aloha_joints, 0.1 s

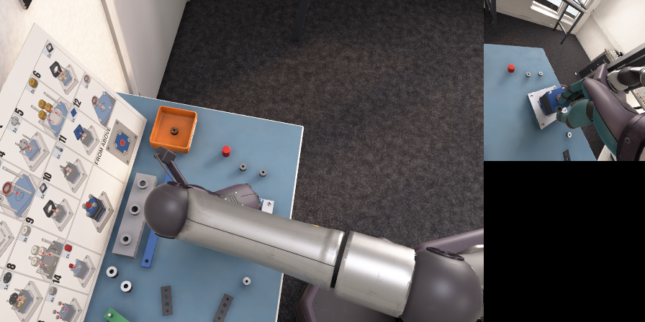R joints 0 47 -38 64 1 103 132, 493 -234 122, 1 0 -100, -97 -22 -1, 16, tips 14 31 125, 24 62 125, 6 63 125, -10 42 56, -22 42 51. Torso joints 610. Base. Camera 584 14 925, -15 -40 -91, -97 24 6
[0.002, 0.814, -0.662, 1.116, 0.011, 1.794, 2.312, 0.17, 0.014, 0.031, 0.125, 0.024, 0.062, 0.125, 0.006, 0.063, 0.125, -0.010, 0.042, 0.056, -0.022, 0.042, 0.051, 0.610, 0.000, 0.000, 0.000]

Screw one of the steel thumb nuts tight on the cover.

[-0.117, 0.617, -0.593, 1.404, -0.291, 1.391, 1.914, 0.17, 0.014, 0.031, 0.125, 0.024, 0.062, 0.125, 0.006, 0.063, 0.125, -0.010, 0.041, 0.062, -0.021, 0.040, 0.056, 0.610, 0.000, 0.000, 0.000]
